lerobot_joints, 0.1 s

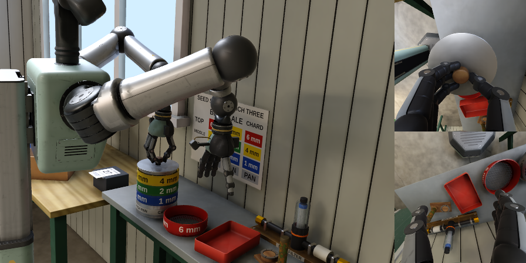R joints 123 35 -118 120 -70 19 82, 457 -164 241, 0 0 -100, 0 100 0, 126, tips 0 -75 145, 23 74 147, 0 74 147, -23 74 147. L joints 119 40 -118 129 -71 16 -4, 399 182 203, -7 1 -100, 100 0 -7, 26, tips 0 24 144, 23 -8 145, 0 -20 148, -23 -7 144. Torso joints 780. Base. Camera -155 -1244 720, 43 87 -26, 90 -43 6
{"right_j1.pos": 123.5, "right_j2.pos": 35.1, "right_j3.pos": -117.9, "right_j4.pos": 120.2, "right_j5.pos": -70.1, "right_j6.pos": 19.5, "right_j7.pos": 81.9, "right_grip.pos": 100, "right_thumb_x.pos": 0.0, "right_thumb_y.pos": -75.3, "right_thumb_z.pos": 145.1, "right_index_x.pos": 23.0, "right_index_y.pos": 73.6, "right_index_z.pos": 146.7, "right_middle_x.pos": 0.0, "right_middle_y.pos": 73.7, "right_middle_z.pos": 146.7, "right_ring_x.pos": -23.0, "right_ring_y.pos": 73.7, "right_ring_z.pos": 146.7, "left_j1.pos": 119.2, "left_j2.pos": 39.5, "left_j3.pos": -117.5, "left_j4.pos": 129.2, "left_j5.pos": -70.9, "left_j6.pos": 15.7, "left_j7.pos": -3.9, "left_grip.pos": 20, "left_thumb_x.pos": 0.0, "left_thumb_y.pos": 23.9, "left_thumb_z.pos": 144.4, "left_index_x.pos": 23.0, "left_index_y.pos": -8.4, "left_index_z.pos": 144.7, "left_middle_x.pos": 0.0, "left_middle_y.pos": -19.5, "left_middle_z.pos": 147.8, "left_ring_x.pos": -23.0, "left_ring_y.pos": -7.5, "left_ring_z.pos": 144.2, "t1.pos": 779.9, "forward.pos": 0.0, "left.pos": 0.0, "turn_left.pos": 0.0}

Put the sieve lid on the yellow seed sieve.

{"right_j1.pos": 123.5, "right_j2.pos": 35.1, "right_j3.pos": -117.8, "right_j4.pos": 120.3, "right_j5.pos": -70.1, "right_j6.pos": 19.5, "right_j7.pos": 81.9, "right_grip.pos": 100, "right_thumb_x.pos": 0.0, "right_thumb_y.pos": -75.3, "right_thumb_z.pos": 145.1, "right_index_x.pos": 23.0, "right_index_y.pos": 73.6, "right_index_z.pos": 146.7, "right_middle_x.pos": 0.0, "right_middle_y.pos": 73.6, "right_middle_z.pos": 146.7, "right_ring_x.pos": -23.0, "right_ring_y.pos": 73.6, "right_ring_z.pos": 146.7, "left_j1.pos": 118.2, "left_j2.pos": 39.4, "left_j3.pos": -117.9, "left_j4.pos": 129.0, "left_j5.pos": -70.6, "left_j6.pos": 14.5, "left_j7.pos": -3.9, "left_grip.pos": 9, "left_thumb_x.pos": 0.0, "left_thumb_y.pos": 15.3, "left_thumb_z.pos": 141.6, "left_index_x.pos": 23.0, "left_index_y.pos": -7.8, "left_index_z.pos": 144.6, "left_middle_x.pos": 0.0, "left_middle_y.pos": -3.3, "left_middle_z.pos": 142.3, "left_ring_x.pos": -23.0, "left_ring_y.pos": -7.8, "left_ring_z.pos": 144.3, "t1.pos": 779.9, "forward.pos": -0.1, "left.pos": 0.0, "turn_left.pos": 0.0}
